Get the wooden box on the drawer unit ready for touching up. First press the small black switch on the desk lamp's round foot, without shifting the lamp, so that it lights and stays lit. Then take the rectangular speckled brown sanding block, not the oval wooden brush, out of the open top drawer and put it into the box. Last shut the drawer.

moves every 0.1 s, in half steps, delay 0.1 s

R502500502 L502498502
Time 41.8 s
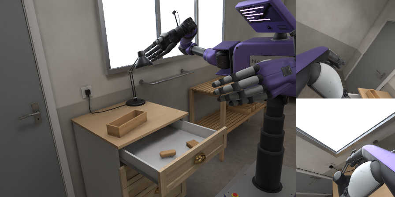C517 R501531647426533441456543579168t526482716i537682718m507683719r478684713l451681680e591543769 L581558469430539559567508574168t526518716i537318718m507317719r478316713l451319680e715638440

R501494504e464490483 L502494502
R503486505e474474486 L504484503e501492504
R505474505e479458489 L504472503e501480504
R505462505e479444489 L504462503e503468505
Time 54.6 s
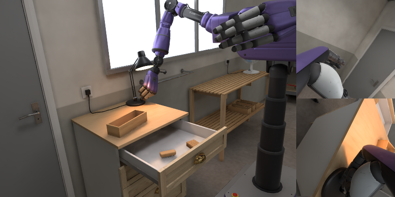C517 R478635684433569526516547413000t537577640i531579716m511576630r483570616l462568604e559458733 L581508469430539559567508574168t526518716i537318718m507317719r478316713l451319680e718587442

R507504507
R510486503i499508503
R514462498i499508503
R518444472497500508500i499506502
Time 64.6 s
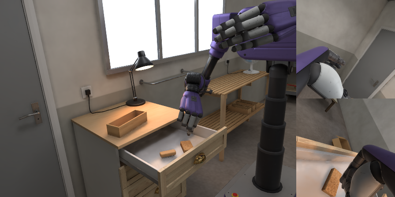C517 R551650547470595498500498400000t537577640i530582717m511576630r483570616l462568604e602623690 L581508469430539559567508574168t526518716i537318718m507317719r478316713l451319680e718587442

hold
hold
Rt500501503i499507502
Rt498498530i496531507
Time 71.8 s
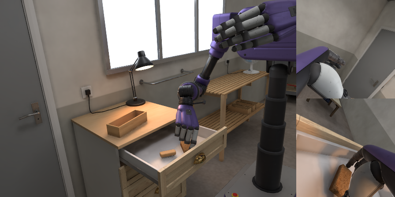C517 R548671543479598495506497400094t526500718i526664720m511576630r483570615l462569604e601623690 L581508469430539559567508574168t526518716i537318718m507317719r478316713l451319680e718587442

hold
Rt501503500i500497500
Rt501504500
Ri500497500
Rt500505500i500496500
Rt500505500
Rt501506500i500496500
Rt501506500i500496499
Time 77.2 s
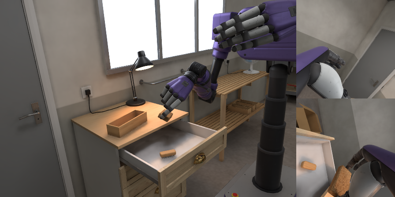C517 R516617547438578507468483407073t526511717i526642720m511578610r482575598l461573589e613631667 L581508469430539559567508574168t526518716i537318718m507317719r478316713l451319680e718587442

R395474527497512479500
R397480529497512481500t499511500i501491499
R397484529498514484500
R395490529496516483500
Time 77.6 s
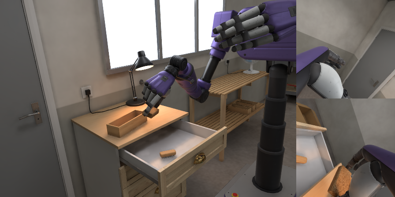C517 R494613553452587511458488410073t525511717i527642719m511578610r482575598l461573589e594624657 L581508469430539559567508574168t526518716i537318718m507317719r478316713l451319680e718587442

R395494529496516483500
R397496529498514488500e437460458
R401498530497510491500e446462468
R415506526497508493500
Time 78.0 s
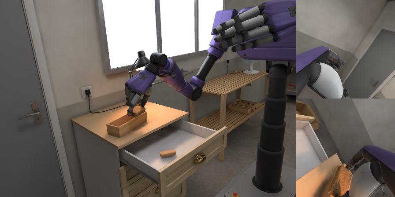C517 R471613559467593515448495415073t525511717i527642719m511578610r482575598l461573589e579616649 L581508469430539559567508574168t526518716i537318718m507317719r478316713l451319680e718587442

R428510524497508495500
R445510518496508499500
R462506512498506502500
R483504508
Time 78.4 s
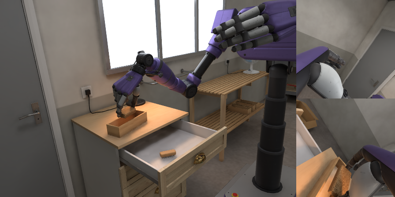C517 R457615563475596515443498418073t525511717i527642719m511578610r482575598l461573589e570609646 L580508469430539559567508574168t526518716i537318718m507317719r478316713l451319680e718587442

R497500504499502506500
hold
hold
R508518499499500504500
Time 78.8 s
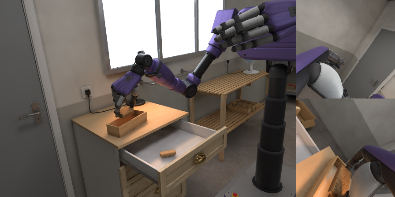C517 R455615563474595515442497418073t525511717i527642719m511578610r482575598l461573589e569608646 L581508469430539559567508574168t526518716i537318718m507317719r478316713l451319680e718587442

R510540500497498504500
R510554501
R504552503
R502552502
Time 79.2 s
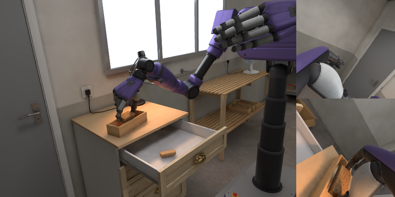C517 R456624563473595514443495418073t525511717i527642719m511578610r482575598l461573589e574612649 L581508469430539559567508574168t526518716i537318718m507317719r478316713l451319680e718587442

R502550502t501510501
R504542503
R504532503
R502522500e505502482
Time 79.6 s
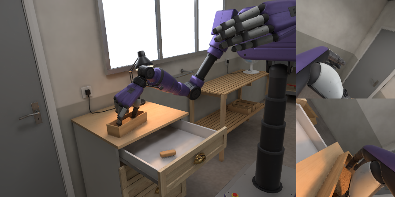C517 R456634563473595514443496418073t525511718i527642719m511578610r482575598l461573589e578615651 L581508469430539559567508574168t526518716i537318718m507317719r478316713l451319680e718587442

R504520501
hold
R502502502
hold
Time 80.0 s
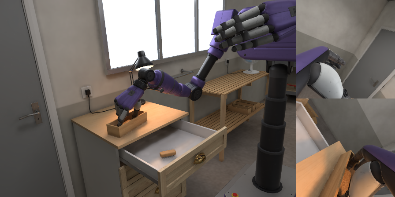C517 R456638563473595514443496418073t525511718i527642719m511578610r482575598l461573589e580616651 L581508469430539559567508574168t526518716i537318718m507317719r478316713l451319680e718587442

hold
Rt501505500i500495500
Rt500499500i500501500l500500501
Rt500498500i500502500l500500501
Rt500497500i500503500l501500500
Rt500496500i500503500l501500500
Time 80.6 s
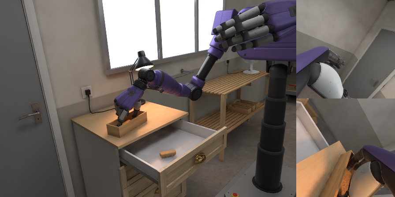C517 R456638563473595514443496418075t524510718i527644719m511578610r482575598l461573589e580616651 L581508469430539559567508574168t526518716i537318718m507317719r478316713l451319680e718587442

Rt501491500i500512500m500499505r500499503l501499503
Rt502487500i500514500m500498512r500500506l502497508
Rt503487499m500497513r500498506l501498505
Rt503491499m500500511r501494507l502496506
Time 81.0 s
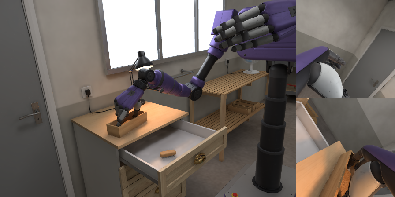C517 R456638563473595514443496418091t524500718i527658719m511576619r482575603l462570595e580616651 L581508469430539559567508574168t526518716i537318718m507317719r478316713l451319680e718587442

Rm500500508r500496507l502497506
Rt503498500r500497506
Rt502500500m500500503r500500504l501500503
Rt502502500r500500503l500501502
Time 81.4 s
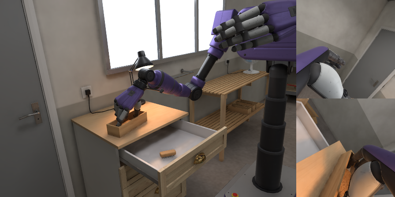C517 R456638563473595514443496418098t526494717i527659719m511576629r483569612l463567601e580616651 L581508469430539559567508574168t526518716i537318718m507317719r478316713l451319680e718587442

Rt502503500r500501503l500501502
Rr500501503l500501502
Rt502504501
Rt502504501
Rt502505501
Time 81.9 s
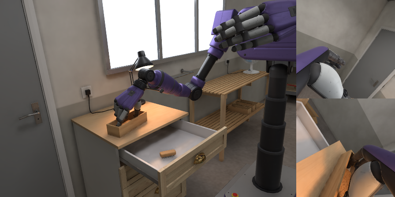C517 R456638563473595514443496418096t527495717i527659719m511576630r483570616l463568604e580616651 L581508469430539559567508574168t526518716i537318718m507317719r478316713l451319680e718587442

hold
Rt501505501
Rt501505501
Rt501505501
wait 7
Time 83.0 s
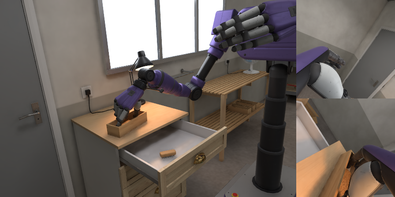C517 R456638563473595514443496418092t527500718i527659719m511576630r483570616l463568604e580616651 L581508469430539559567508574168t526518716i537318718m507317719r478316713l451319680e718587442

hold
hold
Rt500502500
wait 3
Rt501501500
hold
hold
R502476502 L502518512494502501500
R502452502 L503542523488504502500
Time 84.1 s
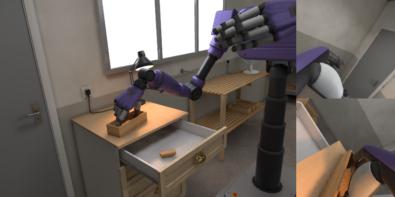C517 R457638563473595514443496418092t526500718i527659719m511576630r483570616l463568604e580616651 L581508469430540559567508574168t526518716i537318718m507317719r478316713l451319680e718587442

R500434502t500501500 L503564531481506505500
R502430500t500502500 L505578537477508507500
R506428501t500504500 L504592543473510506500
R514428502t499503500 L503596545473510506500
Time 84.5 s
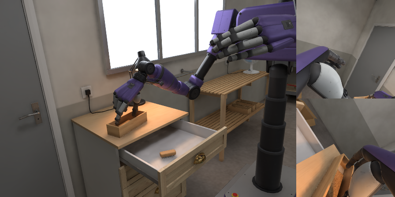C517 R456624563472595513443494418090t527502718i527659719m511576630r483570616l463568604e576614650 L581524476432547556570522568168t526518716i537318718m507317719r478316713l451319680e726594445

R536430503507502505500 L505596545475510504500
R556426504512504512500e492492473 L507596546473510504500
R574424503516506515500 L510598544473510504500
R579426502518504513500 L512600540473510504500
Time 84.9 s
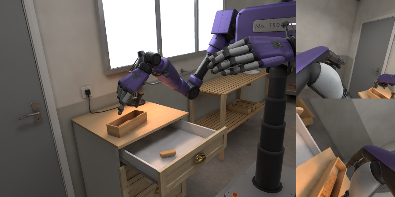C517 R465609564466592518442494419088t526504718i527660719m511576630r483570616l463568604e574612648 L581546485433556549574539555168t526519716i537318718m507317719r478316713l451319680e740604450

R572434505519504511500 L515600537473510504500
R560446505515504506500 L519600533473510504500
R546458505512502504500 L526602530477512507500
R532468503510502501500 L530602527481514507500
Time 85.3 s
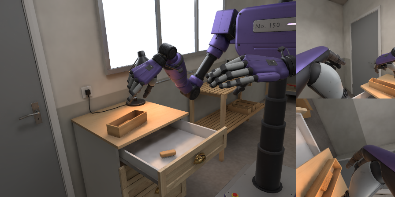C517 R479596565457586528440495420088t526504718i527660719m511576630r483570616l463568604e575613648 L585568492434563541575553539168t526519716i537318718m507317719r478316713l451319680e755610455

R518482503 L536602519483514508500
L538602514483514508500
R500498502503500496500 L543602508485516508500
L547600507485516508500
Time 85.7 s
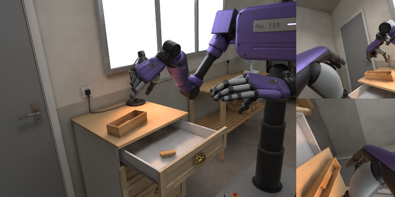C517 R482593566456584531439498421088t526504718i527660719m511576630r483570616l463568604e574612646 L592590496433565537574564521168t526519716i537318718m507317719r478316713l451319680e775611455

L550598503485514508500
R504498503 L552598504485516506500
L548600503485516506500
L542602500485516506500
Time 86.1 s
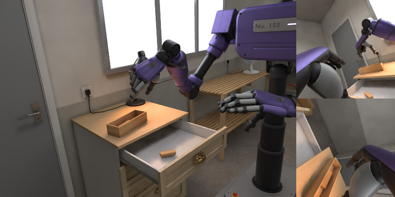C517 R482593566457584531439498420088t526504718i527660719m511576630r483570616l463568604e573611646 L602611497431564535569572504168t526519716i537318718m507317719r478316713l451319680e792600446

L536606503483518504500
L532606503481518503500
L523608506477518503500
L513608508471518504500
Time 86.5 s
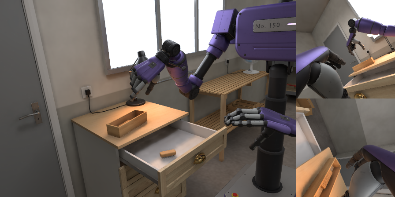C517 R482593566457584531439498420088t526504718i527660719m511576630r483570616l463568604e573612646 L610634497429562533561578486168t526519716i537318718m507317719r478316713l451319680e794586433

L501606508469518503500
L491606509469516505500
L480604509467514505500
L476602509467514505500
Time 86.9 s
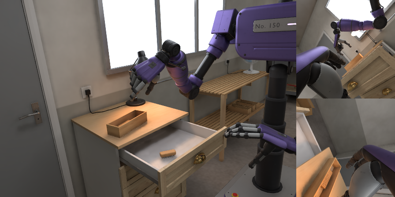C517 R482593566457584531439498420088t526504718i527660719m511576630r483570616l463568604e573612646 L610658498426562527551577462168t526519716i537318718m507317719r478316713l451319680e784585430

L475588506471512504500
L481576507475508502500
L487556506480506501500
L491538505486502500500
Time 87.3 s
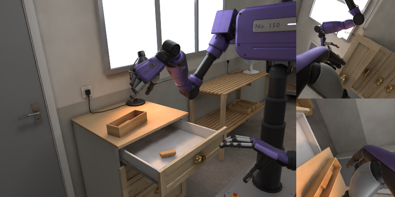C517 R482593566457584531439498420088t526504718i527660719m511576630r483570616l463568604e573612646 L605677499423561521541571443168t526519716i537318718m507317719r478316713l451319680e771591433

L496518501492500497500
hold
hold
hold
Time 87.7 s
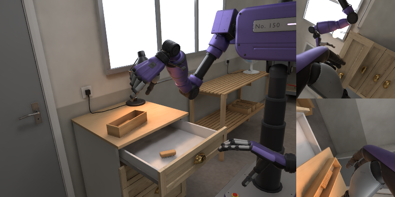C517 R482593566457584531439499420088t526504718i527660719m511576630r483570616l463568604e573611646 L603680499423562518540568439168t526519716i537318718m507317719r478316713l451319680e768593435

hold
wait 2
L503498505
hold
L502498502
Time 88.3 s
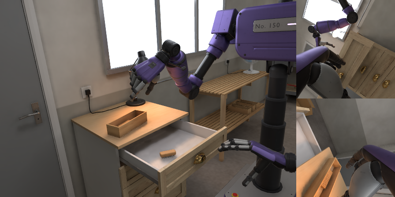C517 R482593566457584532439499420088t526504718i527660719m511576630r483570616l463568604e573611646 L604680499424562518541568439168t526519716i537318718m507317719r478316713l451319680e768592434

hold
hold
L487502516
L475506533
L465508543
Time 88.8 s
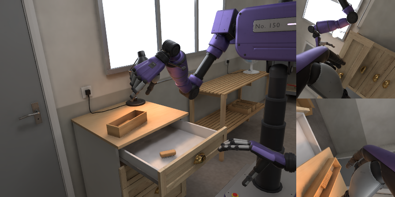C517 R482593566457584532439499420088t526504718i527660719m511576630r483570616l463568604e573611646 L603681500424562518541568439168t526519716i537318718m507317719r478316713l451319680e767593435

L463508543
L461504545500500500500
L458502550
L442502566500502498500
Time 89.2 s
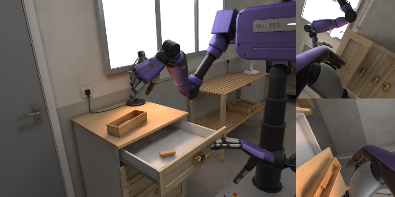C517 R482593566457584532439499420088t526504718i527660719m511576630r483570616l463568604e573611646 L595682509424562519540569439168t526519716i536320719m507317719r478316713l451319680e760598440

L432502579499502496500i501496499
L427500582499502496500i502496499
L429500580499502496500i502496499e399508538
L432500579499504496500e399502538
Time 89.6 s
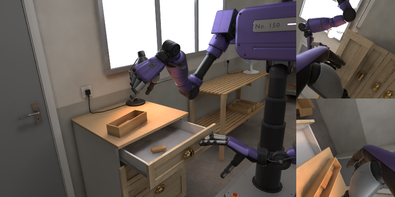C517 R482593566457584531439499420088t526504718i527660719m511576630r483570616l463568604e573611646 L581683523424562523539570440168t526518716i535319719m507317719r478316713l451319680e746603447

L431498581499504496500i502497499e402504544
L431500581499504496500i503497499
L429498580i503496499
L431498581497502495500
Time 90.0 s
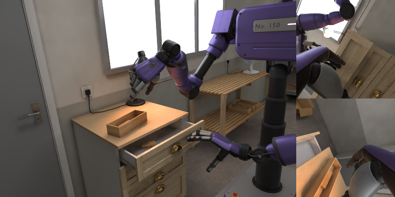C517 R482593566457584532439499420088t526504718i527660719m511576630r483570616l463568604e573611646 L566684540426562526538570440168t526519716i536319719m507317719r478316713l451319680e728605456

L431500581499504496500
L434500575
L441498570496502497500i502497499
L455498558496502497500
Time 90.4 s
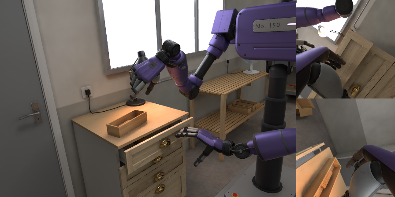C517 R482593566457584531439498420088t526504718i527660719m511576630r483570616l463568604e573611646 L551685555428563530537571440168t526519716i537317718m507317719r478316713l451319680e710605469

L465496545
L473498534
L479498529i500499500
L482498528498498498500
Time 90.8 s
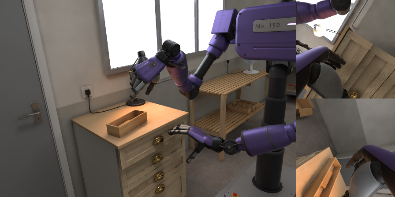C517 R482593566457584531439499420088t526504718i527660719m511576630r483570616l463568604e573611646 L542685565429563531537570439168t526519716i538316718m507317719r478316713l451319680e700604478

L485496522i499502501
L490498515i499499500
hold
Li499495498
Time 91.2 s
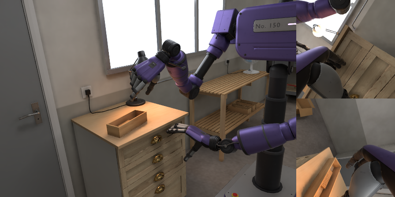C517 R482592566457584532439499420088t526504718i527660719m511576630r483570616l463568604e573611646 L539684569429563532536571439168t526519716i538321719m507317719r478316713l451319680e697604482

Li499494498
L497500506i499492497
L509500491i499491497
L526498474i499491497
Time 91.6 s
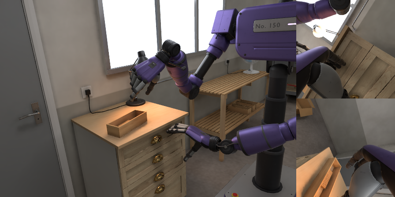C517 R482593566457584532439499420088t526504718i527660719m511576630r483570616l463568604e573611646 L539684569428562532535571439168t526519716i537321719m507317719r478316713l451319680e697604482

L552494453i500496499e529490444
L568490439502500500500i501502501e540488433
L569486444506502501500e539488439
L561488457506504501500e530484450
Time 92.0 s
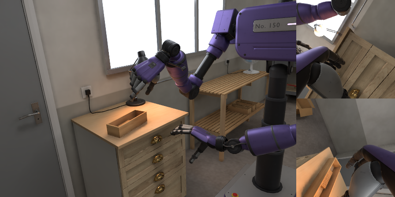C517 R482593566457584531439499420088t526504718i527660719m511576630r483570616l463568604e573611646 L548683560429565529538569439168t526519716i536315717m507317719r478316713l451319680e707604470

L547488471506504501500e516484462
L535490479504504499500e504484474
L522494489e490486488
hold
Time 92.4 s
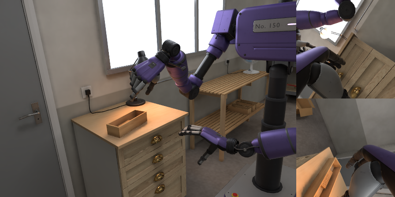C517 R482593566457584532439499420088t526504718i527660719m511576630r483570616l463568604e573612646 L559681552430564532537571440168t526519716i537317718m507317719r478316713l451319680e717603460

hold
hold
hold
hold
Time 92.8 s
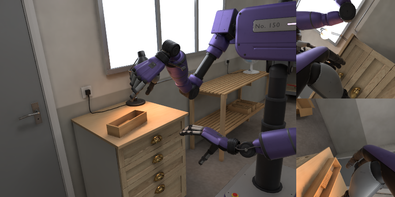C517 R482593566457584531439499420088t526504718i527660719m511576630r483570616l463568604e573611646 L560680552430564533537571441168t526519716i537317718m507317719r478316713l451319680e717602460

hold
hold
hold
hold
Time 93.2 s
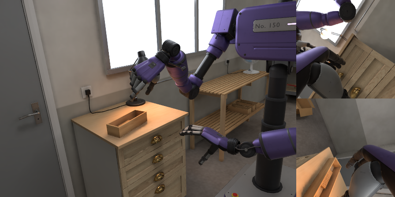C517 R482593566457584531439499420088t526504718i527660719m511576630r483570616l463568604e573611646 L560680552430564533537571440168t526519716i537317718m507317719r478316713l451319680e716602459

hold
hold
hold
hold
